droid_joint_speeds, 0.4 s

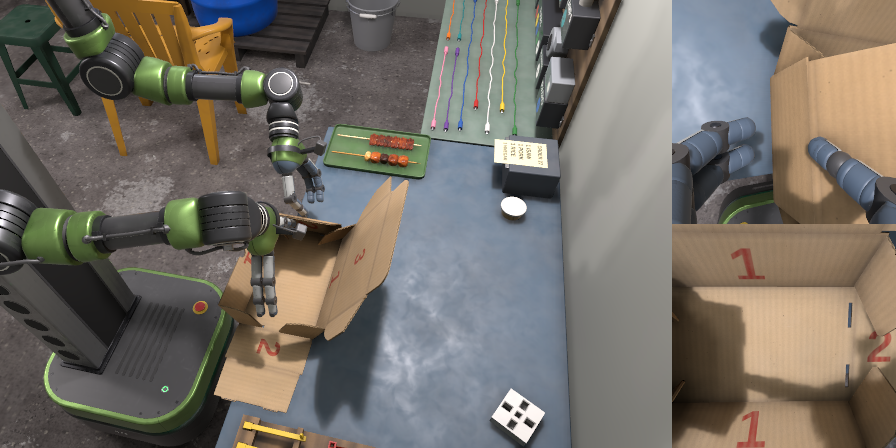R joints -15 9 87 35 -79 96, 550 -39 870, 21 -3 -98, 6 -100 4, 126, tips 0 -102 127, 12 100 130, -12 101 129. L joints 7 4 84 61 -84 63, 557 134 861, 38 -32 -87, -15 -95 29, 40, tips 0 27 145, 12 -30 147, -12 -30 146. Torso joints 713. Base. Camera 797 -525 1684, -16 59 -79, 97 22 -4

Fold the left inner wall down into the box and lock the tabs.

[0.55, -0.12, 0.12, 0.55, 0.02, 0.74, 0.00, 0.000, 0.002, 0.002, 0.000, 0.000, 0.000, 0.000, 0.000, 0.000, 0.00, 0.00, 0.00, 0.00, 0.00, 0.00, 0.65, 0.000, 0.009, 0.000, 0.000, 0.000, 0.000, 0.000, 0.000, 0.000, 0.000, 0.000, 0.000, 0.000]
